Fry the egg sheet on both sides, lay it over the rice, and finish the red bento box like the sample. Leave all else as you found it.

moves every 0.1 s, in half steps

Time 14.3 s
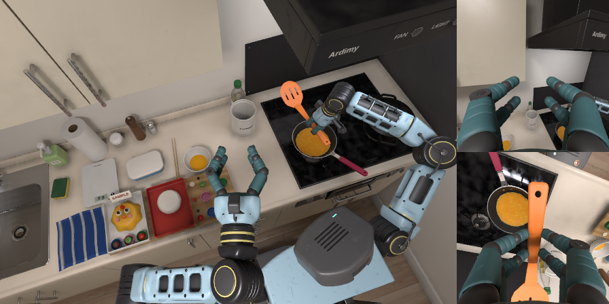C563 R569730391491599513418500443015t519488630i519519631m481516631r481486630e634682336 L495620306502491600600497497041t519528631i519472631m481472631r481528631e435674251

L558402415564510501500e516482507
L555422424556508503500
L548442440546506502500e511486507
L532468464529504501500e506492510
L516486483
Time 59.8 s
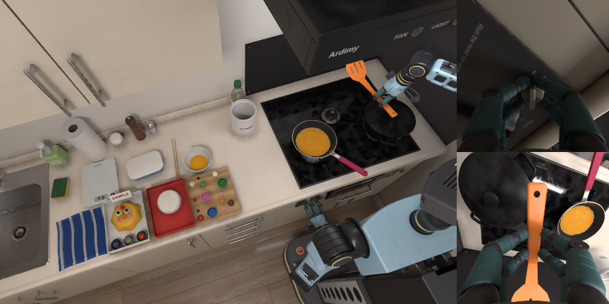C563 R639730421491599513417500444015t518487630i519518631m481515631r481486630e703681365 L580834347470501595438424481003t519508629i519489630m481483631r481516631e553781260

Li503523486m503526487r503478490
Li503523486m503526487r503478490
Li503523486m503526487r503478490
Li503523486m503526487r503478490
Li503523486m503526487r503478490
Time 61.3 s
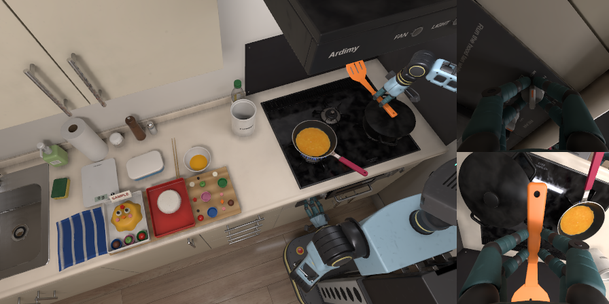C563 R639730421491599513417500444015t518487630i519518631m481515631r481486630e703681365 L580834347470501595438424481003t519508629i519489630m481483631r481516631e553781260

Li503523486m503526487r503478490
Li503523486m503526487r503478489
Li503523486m503526487r503478489
Li503523486m503526487r503478490
Li503523486m503526487r503478490
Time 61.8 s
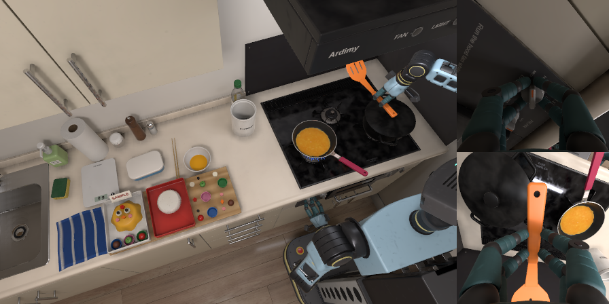C563 R639730421491599513417500444015t518487630i519518631m481515631r481486630e703681365 L580834347470501595438424481003t519508629i519489630m481483631r481516631e553781260

Li503523486m503526487r503478490
Li503523486m503526487r503478490
Li503523486m503526487r503478490
Li503523486m503526487r503478490
Li503523486m503526487r503478490
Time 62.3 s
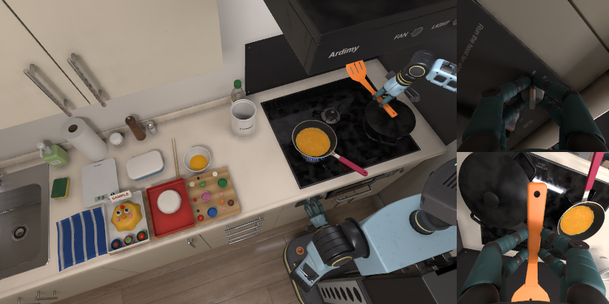C563 R639730421491599513417500444015t518487630i519518631m481515631r481486630e703681365 L580834347470501595438424481003t519508629i519489630m481483631r481516631e553781260

Li503523486m503526487r504478490
Li503523486m503526487r504478490
Li503523486m503526487r504478490
Li503523486m503526487r504478490
Li503523486m503526487r504478490
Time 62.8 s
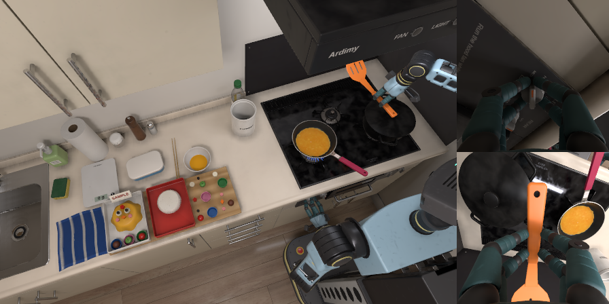C563 R639730421491599513417500444015t518487630i519518631m481515631r481486630e703681365 L580834347470501595438424481003t519508629i519489630m481483631r481516631e553781260

Li503523486m503526487r504478490
Li503523486m503526487r504478490
Li503523486m503526487r504478490
Li503523486m503526487r504478490
Li503523486m503526487r504478490
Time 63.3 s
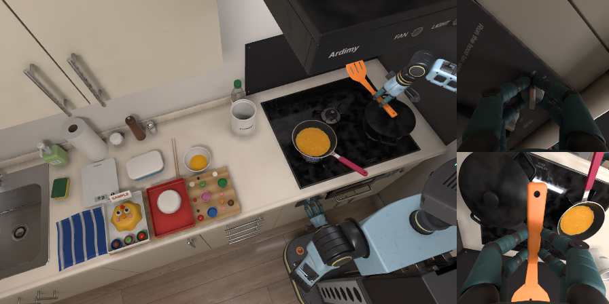C563 R639730421491599513417500444015t518487630i519518631m481515631r481486630e703681365 L580834347470501595438424481003t519508629i519489630m481483631r481516631e553781260

Li503523486m504526487r504478490
Li503523486m504526487r504478490
Li503523486m504526487r504478490
Li503523486m504526487r504478490
Li503523486m504526487r504478490
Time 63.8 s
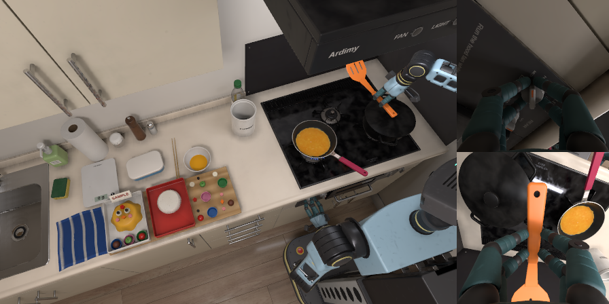C563 R639730421491599513417500444015t518487630i519518631m481515631r481486630e703681365 L580834347470501595438424481003t519508629i519489630m481483631r481516631e553781260

Li503523486m504526487r504478490
Li503524486m504526487r504478490
Li503524486m504526487r504478490
Rt501526486r499540471 Li503523486m504526487r504478490
Li503523486m504526487r504478490
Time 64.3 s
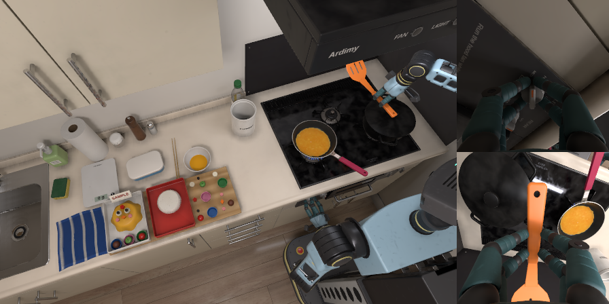C563 R639730421491599513417500444015t518487630i519518631m481515631r481486630e703681365 L580834347470501595438424481003t519508629i519489630m481483631r481516631e553781260

Li504524486m504526487r504478490
Li504524486m504526487r504478490
Li504524486m504526487r504478490
Li504524486m504526487r504478490
Li504524486m504526487r504478490
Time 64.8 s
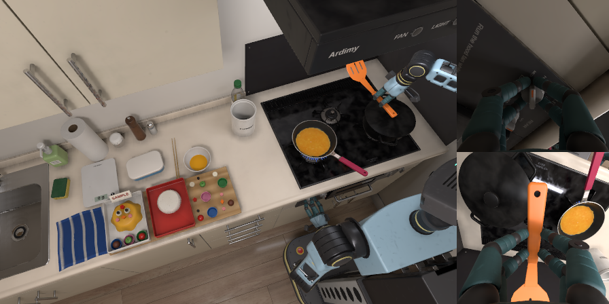C563 R639730421491599513417500444015t519487630i519518631m481515631r481486631e703681365 L580834347470501595438424481003t519508629i519489630m481483631r481516631e553781260

Li504524486m504526487r504478490
Li504524486m504526487r504478490
Li504524486m504526487r504478490
Li504524486m504526487r504478490
Li504524486m504526487r504478490
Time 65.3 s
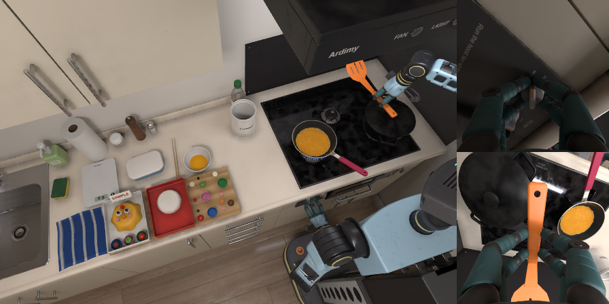C563 R639730421491599513417500444015t519487630i519518631m481515631r481486631e703681365 L580834347470501595438424481003t519508629i519489630m481483631r481516631e553781260

Li504524486m504526487r504478490
Li504524486m504526487r504478490
Li504524486m504526487r504478490
Li504524486m504526487r504478490
Li504524486m504526487r504478490
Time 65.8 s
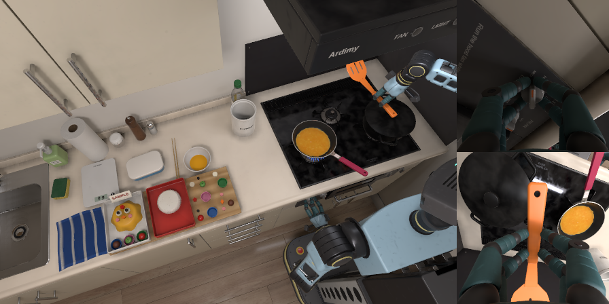C563 R639730421491599513417500444015t519487630i519518631m481515631r481486631e703681365 L580834347470501595438424481003t519508629i519489630m481483631r481516631e553781260

Li504524486m504526487r504478490
Li504524486m504526487r504478490
Li504524486m504526487r504478490
Li504524486m504526487r504478490
Li504524486m504526487r504478490
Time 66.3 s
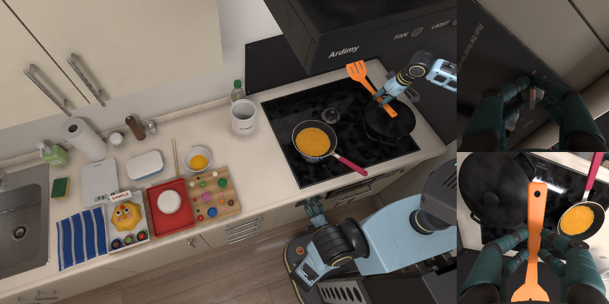C563 R639730421491599513417500444015t519487630i519518631m481515631r481486631e703681365 L580834347470501595438424481003t519508629i519489630m481483631r481516631e553781260

Li504524486m504526487r504478490
Li504524486m504526487r504478490
Li504524486m504526487r504478490
Li504524486m504526487r504478490
Li504524486m504526487r504478490
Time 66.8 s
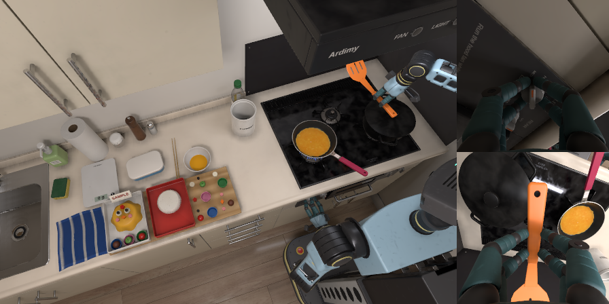C563 R639730421491599513417500444015t519487630i519518631m481515631r481486631e703681365 L580834347470501595438424481003t519508629i519489630m481483631r481516631e553781260

Li504524486m504526487r504478490
Li504524486m504526487r504478490
Li504524486m504526487r504478490
Li504524486m504526487r504478490
Li504524486m504526487r504478490
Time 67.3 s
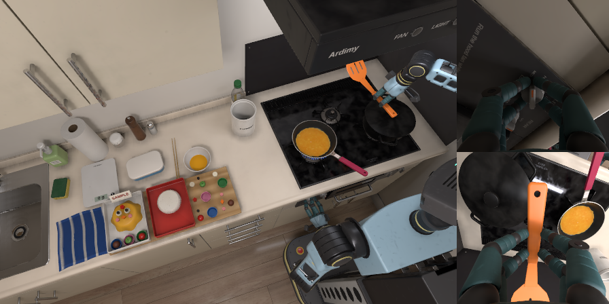C563 R639730421491599513417500444015t519487630i519518631m481515631r481486631e703681365 L580834347470501595438424481003t519508629i519489630m481483631r481516631e553781260

Li504524486m504526487r504478490
Li504524486m504526487r504478490
Li504524486m504526487r504478490
Li504524486m504526487r504478490
Li504524486m504526487r504478490
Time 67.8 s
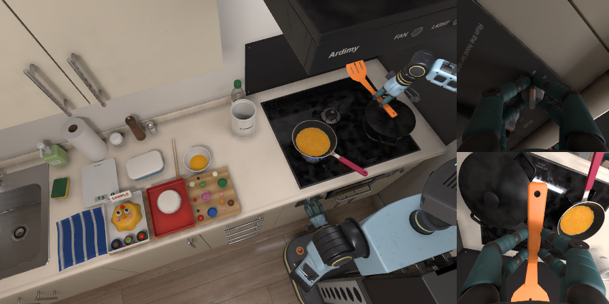C563 R639730421491599513417500444015t519487630i519518631m481515631r481486631e703681365 L580834347470501595438424481003t519508629i519489630m481483631r481516631e553781260

Li504524486m504526487r504478490
Li504524486m504526487r504478490
Li504524486m504526487r504478490
Li504524486m504526487r504478490
Li504524486m504526487r504478490
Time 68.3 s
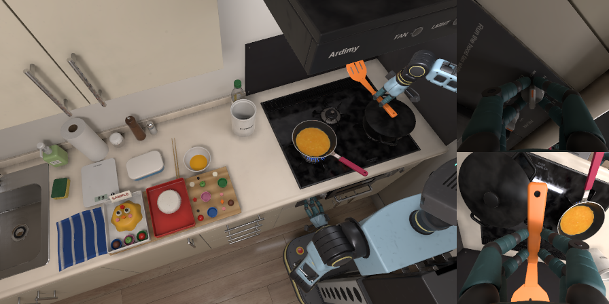C563 R639730421491599513417500444015t519487630i519518631m481515631r481486631e703681365 L580834347470501595438424481003t519508629i519489630m481483631r481516631e553781260

Li504524486m504526487r504478490
Li504524486m504526487r504478490
Li504524486m504526487r504478490
Li504524486m504526487r504478490
Li504524486m504526487r504478490
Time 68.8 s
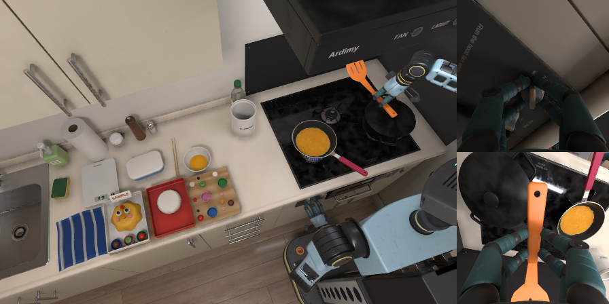C563 R639730421491599513417500444015t519487630i519518631m481515631r481486631e703681365 L580834347470501595438424481003t519508629i519489630m481483631r481516631e553781260

Li504524486m504526487r504478490
Li504524486m504526487r504478490
Li504524486m504526487r504478490
Li504524486m504526487r504478490
Li504524486m504526487r504478490
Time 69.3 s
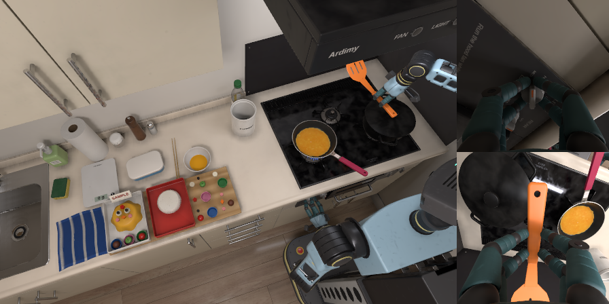C563 R639730421491599513417500444015t519487630i519518631m481515631r481486631e703681365 L580834347470501595438424481003t519508629i519489630m481483631r481516631e553781260

Li504524486m504526487r504478490
Li504524486m504526487r504478490
Li504524486m504526487r504478490
Li504524486m504526487r504478490
Li504524486m504526487r504478490
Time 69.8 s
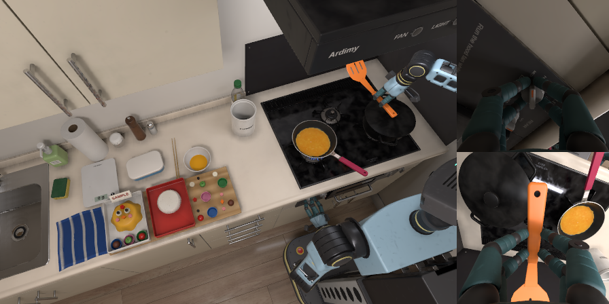C563 R639730421491599513417500444015t519487630i519518631m481515631r481486631e703681365 L580834347470501595438424481003t519508629i519489630m481483631r481516631e553781260

Li504524486m504526487r504478490
Li504524486m504526487r504478490
Li504524486m504526487r504478490
Li504524486m504526487r505478490
Li504524486m504526487r505478490
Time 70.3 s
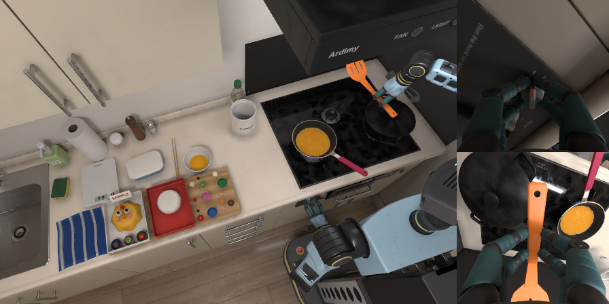C563 R639730421491599513417500444015t519487630i519518631m481515631r481486631e703681365 L580834347470501595438424481003t519508629i519489630m481483631r481516631e553781260

Li504524486m504526487r505478490
Li504524486m504526487r505478490
Li504524486m504526487r505478490
Li504524486m504526487r505478490
Li504524486m504526487r505478490
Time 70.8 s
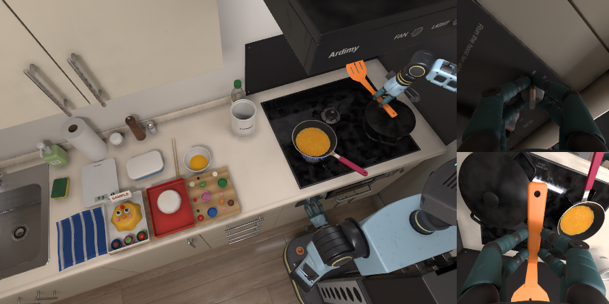C563 R639730421491599513417500444015t519487630i519518631m481515631r481486631e703681365 L580834347470501595438424481003t519508629i519489630m481483631r481516631e553781260

Li504524486m504526487r505478490
Li504524486m504526487r505478490
Li504524486m504526487r505478490
Rt499526486i501459474m501456464r501541470 Li504524486m504526487r505478490
Li504524486m504526487r505478490
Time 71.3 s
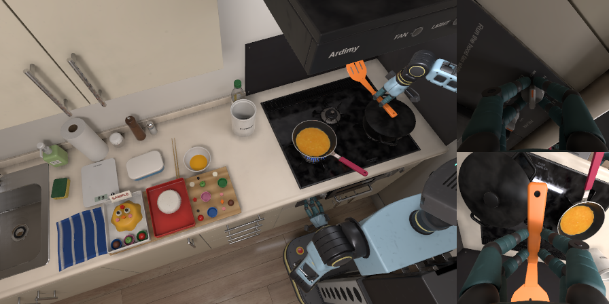C563 R639730421491599513417500444015t519487630i519518631m481515631r481486631e703681365 L580834347470501595438424481003t519508629i519489630m481483631r481516631e553781260

Li504524486m504526487r505478490
Li504524486m504526487r505478490
Li504524486m504526487r505478490
Li504524486m504526487r505478490
Li504524486m504526487r505478490
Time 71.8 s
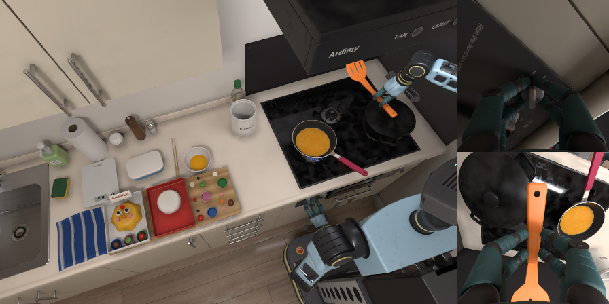C563 R639730421491599513417500444015t519487630i519518631m481515631r481486631e703681365 L580834347470501595438424481003t519508629i519489630m481483631r481516631e553781260

Li504524486m504526487r505478490
Li504524486m504526487r505478490
Li504524486m504526487r505478490
Li504524486m504526487r505478490
Li504524486m504526487r505478490
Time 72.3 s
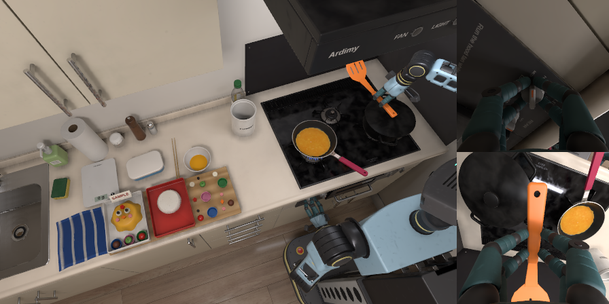C563 R639730421491599513417500444015t519487630i519518631m481515631r481486631e703681365 L580834347470501595438424481003t519508629i519489630m481483631r481516631e553781260

Li504524486m504526487r505478490
Li504524486m504526487r505478490
Li504524486m504526487r505478490
Li504524486m504526487r505478490
Li504524486m504526487r505478490
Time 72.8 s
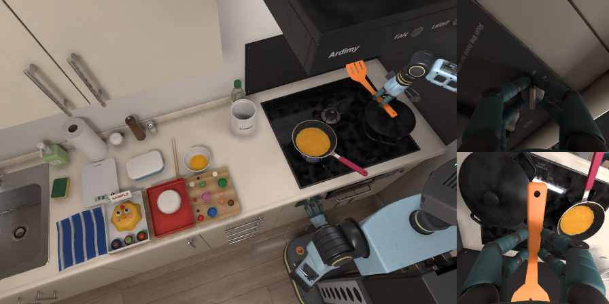C563 R639730421491599513417500444015t519487630i519518631m481515631r481486631e703681365 L580834347470501595438424481003t519508629i519489630m481483631r481516631e553781260

Li504524486m504526487r505478490
Li504524486m504526487r505478490
Li504524486m504526487r505478490
Li504524486m505526487r505478490
Li504524486m505526487r505478490
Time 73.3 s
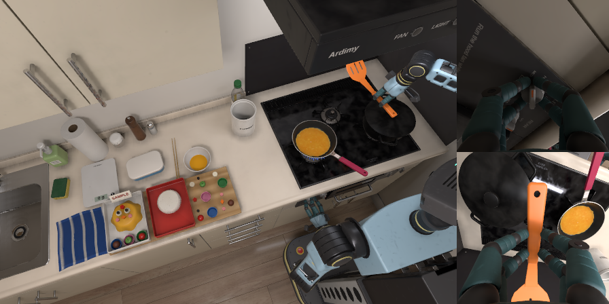C563 R639730421491599513417500444015t519487630i519518631m481515631r481486631e703681365 L580834347470501595438424481003t519508629i519489630m481483631r481516631e553781260

Li504524486m505526487r505478490
Li504524486m505526487r505478490
Li504524486m505526487r505478490
Li504524486m505526487r505478490
Li504524486m505526487r505478490
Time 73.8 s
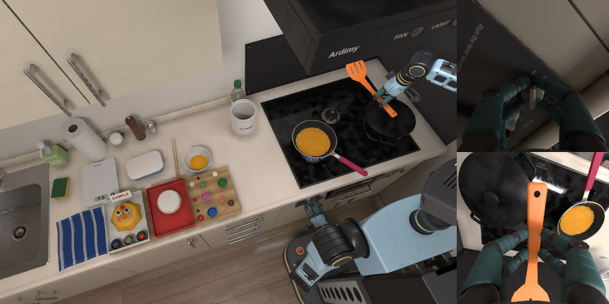C563 R639730421491599513417500444015t519487630i519518631m481515631r481486631e703681365 L580834347470501595438424481003t519508629i519489630m481483631r481516631e553781260

Li504524486m505526487r505478490
Li504524486m505526487r505478490
Li504524486m505526487r505478490
Li504524486m505526487r505478490
Li504524486m505526487r505478490
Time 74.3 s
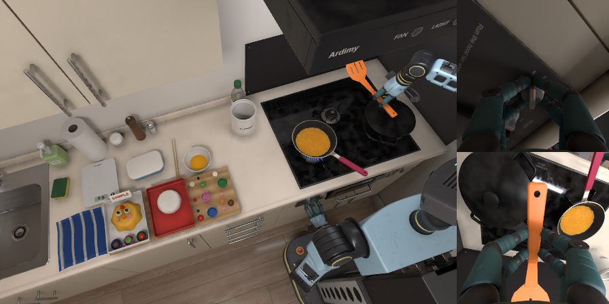C563 R639730421491599513417500444015t519487630i519518631m481515631r481486631e703681365 L580834347470501595438424481003t519508629i519489630m481483631r481516631e553781260

Li504524486m505526487r505478490
Li504524486m505526487r505478490
Li504524486m505526487r505478490
Li504524486m505526487r505478490
Li504524486m505526487r505478490
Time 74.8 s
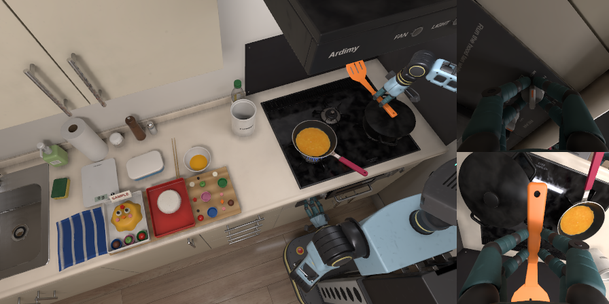C563 R639730421491599513417500444015t519487630i519518631m481515631r481486631e703681365 L580834347470501595438424481003t519508629i519489630m481483631r481516631e553781260

Li504524486m505526487r505478490
Li504524486m505526487r505478490
Li504524486m505526487r505478490
Li504524486m505526487r505478490
Li504524486m505526487r505478490
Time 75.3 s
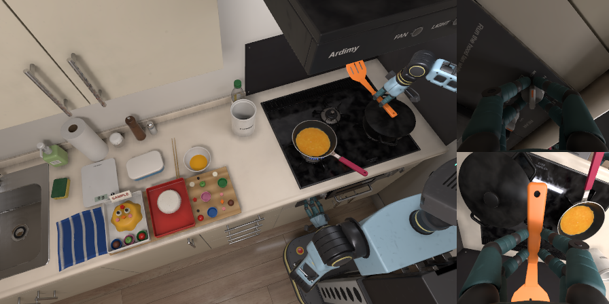C563 R639730421491599513417500444015t519487630i519518631m481515631r481486631e703681365 L580834347470501595438424481003t519508629i519489630m481483631r481516631e553781260

Li504524486m505526487r505478490
Li504524486m505526487r505478490
Li504524486m505526487r505478490
Li504524486m505526487r505478490
Li504524486m505526487r505478490
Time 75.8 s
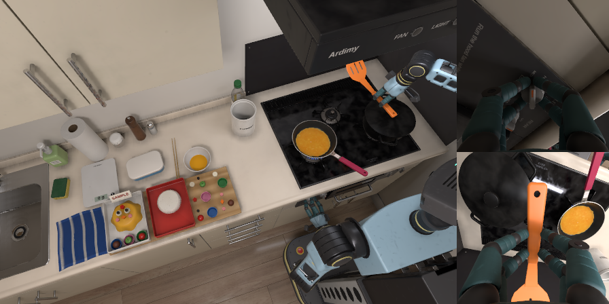C563 R639730421491599513417500444015t519487630i519518631m481515631r481486631e703681365 L580834347470501595438424481003t519508629i519489630m481483631r481516631e553781260

Li504524486m505526487r505478490
Li504524486m505526487r505478490
Li504524486m505526487r505478490
Li504524486m505526487r505478490
Li504524486m505526487r505478490
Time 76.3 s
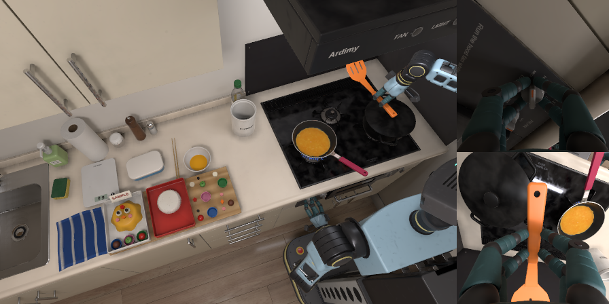C563 R639730421491599513417500444015t519487630i519518631m481515631r481486631e703681365 L580834347470501595438424481003t519508629i519489630m481483631r481516631e553781260

Li504524486m505526487r505478490
Li505524486m505526487r505478490
Li505524486m505526487r505478490
Li505524486m505526487r505478490
Li505524486m505526487r505478490
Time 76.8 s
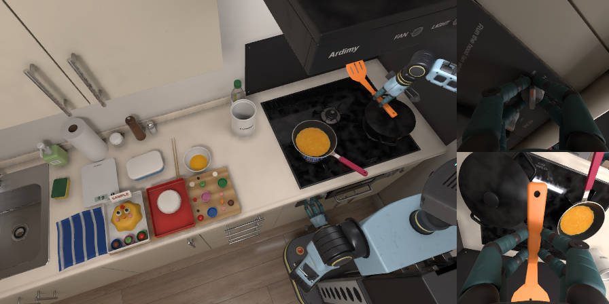C563 R639730421491599513417500444015t519487630i519518631m481515631r481486631e703681365 L580834347470501595438424481003t519508629i519489630m481483631r481516631e553781260

Li505524486m505526487r505478490
Li505524486m505526487r505478490
Li505524486m505526487r505478490
Li505524486m505526487r505478490
Li505524486m505526487r505478490
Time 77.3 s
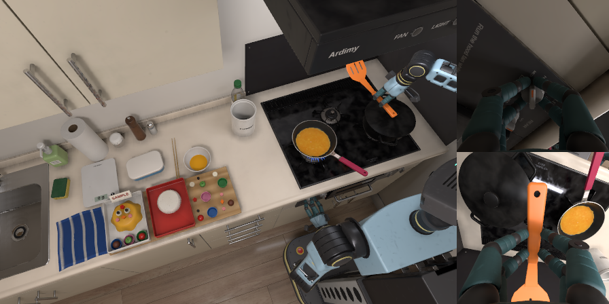C563 R639730421491599513417500444015t519487630i519518631m481515631r481486631e703681365 L580834347470501595438424481003t519508629i519489630m481483631r481516631e553781260

Li505524486m505526487r505478490
Li505524486m505526487r505478490
Li505524486m505526487r505478490
Li505524486m505526487r505478490
Li505524486m505526487r505478490
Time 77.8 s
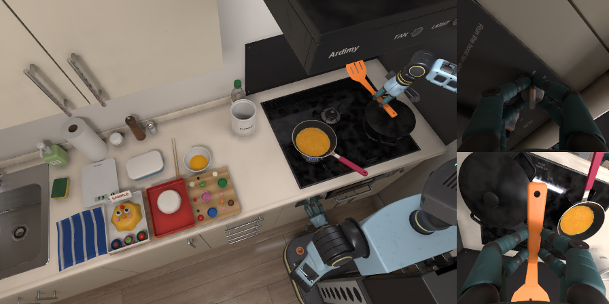C563 R639730421491599513417500444015t519487630i519518631m481515631r481486631e703681365 L580834347470501595438424481003t519508629i519489630m481483631r481516631e553781260

Li505524486m505526487r505478490
Li505524486m505526487r505478490
Li505524486m505526487r505478490
Li505524486m505526487r505478490
Li505524486m505526487r505478490
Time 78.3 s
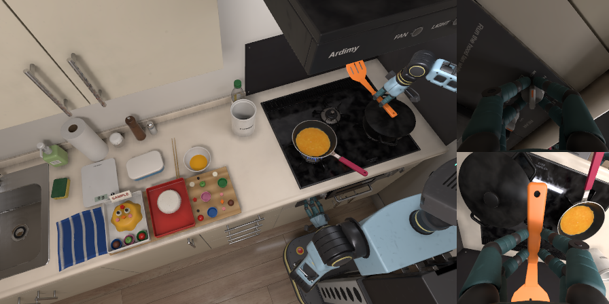C563 R639730421491599513417500444015t519487630i519518631m481515631r481486631e703681365 L580834347470501595438424481003t519508629i519489630m481483631r481516631e553781260

Li505524486m505526487r505478490
Li505524486m505526487r505478490
Li505524486m505526487r505478490
Li505524486m505526487r505478490
Li505524486m505526487r505478490
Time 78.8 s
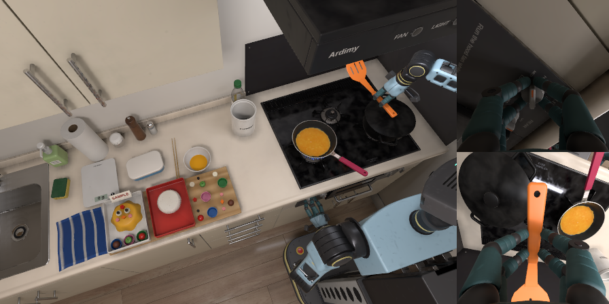C563 R639730421491599513417500444015t519487630i519518631m481515631r481486631e703681365 L580834347470501595438424481003t519508629i519489630m481483631r481516631e553781260

Li505524486m505526487r505478490
Li505524486m505526487r505478490
Li505524486m505526487r505478490
Li505524486m505526487r505478490
Li505524486m505526487r505478490
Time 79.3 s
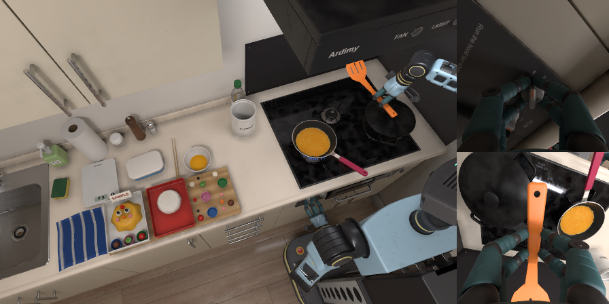C563 R639730421491599513417500444015t519487630i519518631m481515631r481486631e703681365 L580834347470501595438424481003t519508629i519489630m481483631r481516631e553781260

Li505524486m505526487r505478490
Li505524486m505526487r505478490
Li505524486m505526487r505478490
Li505524486m505526487r505478490
Li505524486m505526487r505478490
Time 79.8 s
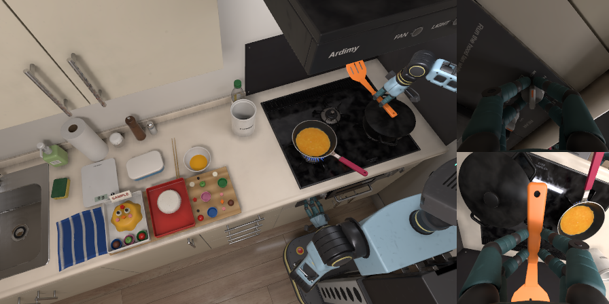C563 R639730421491599513417500444015t519487630i519518631m481515631r481486631e703681365 L580834347470501595438424481003t519508629i519489630m481483631r481516631e553781260

Li505524486m505526487r505478490
Li505524486m505526487r505478490
Lt498494498i505524486m505526487r505478490
Li505524486m505526487r505478490
Lt498494497i505524485m505526486r505478489
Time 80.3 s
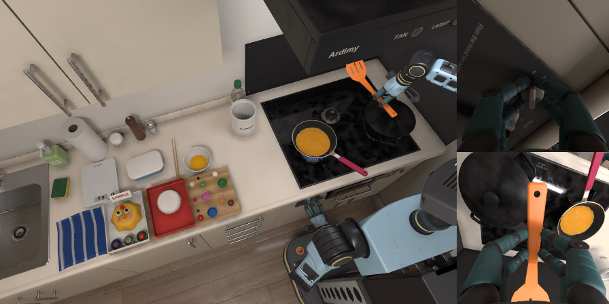C563 R639730421491599513417500444015t519487630i519518631m481515631r481486631e703681365 L580834347470501595438424481003t519508629i519489630m481483631r481516631e553781260

Li505524486m505526487r505478489
Li505524486m505526487r505478489
Li505524486m505526487r505478490
Li505524486m505526487r505478490
Li505524486m505526487r505478490
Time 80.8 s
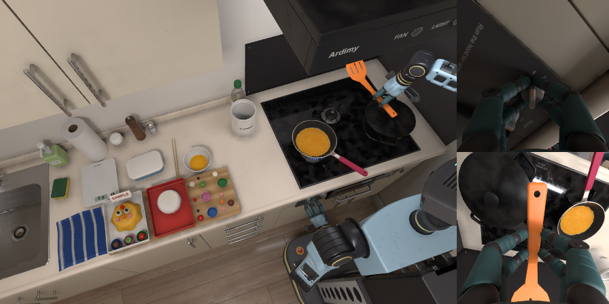C563 R639730421491599513417500444015t519487630i519518631m481515631r481486631e703681365 L580834347470501595438424481003t519508629i519489630m481483631r481516631e553781260

Li505524486m505526487r505478490
Li505524486m505526487r505478490
Li505524486m505526487r505478490
Li505524486m505526487r505478490
Li505524486m505526487r505478490
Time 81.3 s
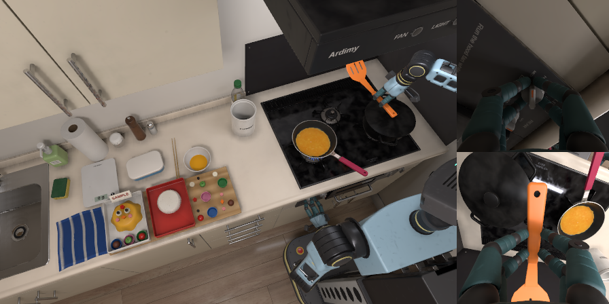C563 R639730421491599513417500444015t519487630i519518631m481515631r481486631e703681365 L580834347470501595438424481003t519508629i519489630m481483631r481516631e553781260

Li505524486m505526487r505478490
Li505524486m505526487r505478490
Li505524486m505526487r505478490
Li505524486m505526487r505478490
Li505524486m505526487r505478490
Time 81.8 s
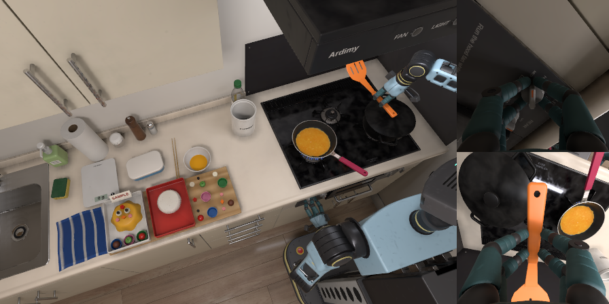C563 R639730421491599513417500444015t519487630i519518631m481515631r481486631e703681365 L580834347470501595438424481003t519508629i519489630m481483631r481516631e553781260

Li505524486m505526487r505478490
Li505524486m505526487r505478490
Li505524486m505526487r505478490
Li505524486m505526487r505478490
Li505524486m505526487r505478490
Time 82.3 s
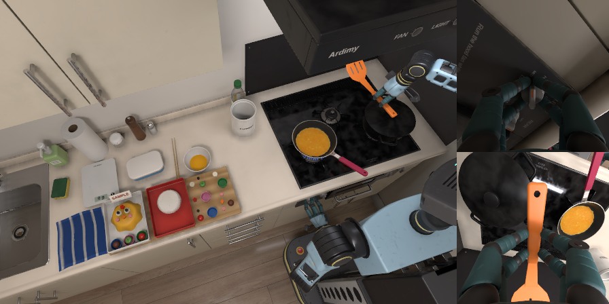C563 R639730421491599513417500444015t519487630i519518631m481515631r481486631e703681365 L580834347470501595438424481003t519508629i519489630m481483631r481516631e553781260

Li505524486m505526487r505478490
Li505524486m505526487r505478490
Li505524486m505526487r505478490
Li505524486m505526487r505478490
Li505524486m505526487r505478490
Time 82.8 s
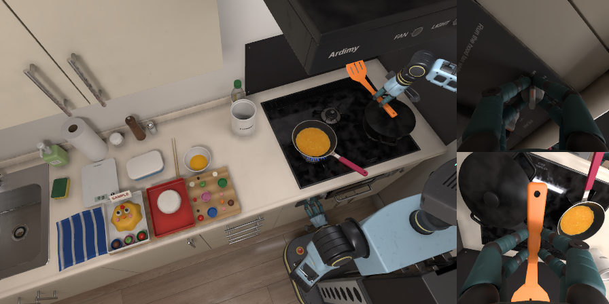C563 R639730421491599513417500444015t519487630i519518631m481515631r481486631e703681365 L580834347470501595438424481003t519508629i519489630m481483631r481516631e553781260

Li505524486m505526487r505478490
Li505524486m505526487r505478490
Li505524486m505526487r505478490
Li505524486m505526487r505478490
Li505524486m505526487r505478490
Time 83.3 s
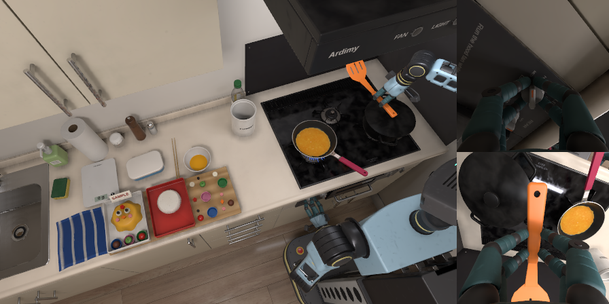C563 R639730421491599513417500444015t519487630i519518631m481515631r481486631e703681365 L580834347470501595438424481003t519508629i519489630m481483631r481516631e553781260

Li505524486m505526487r505478490
Li505524486m505526487r505478490
Li505524486m505526487r505478490
Li505524486m505526487r505478490
Li505524486m505526487r505478490
